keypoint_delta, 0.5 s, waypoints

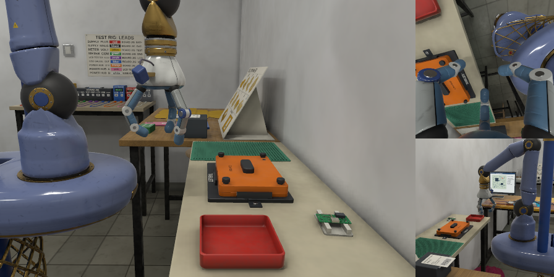R -88 123 586, 0 100 -1, -73 1 69, 62, tips 0 -48 147, 30 17 136, -30 17 136. Base. Camera 1047, 0 22 98, 100 -1 0

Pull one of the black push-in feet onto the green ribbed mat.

R557514578488500538517499467t500521486i487493497m513493497
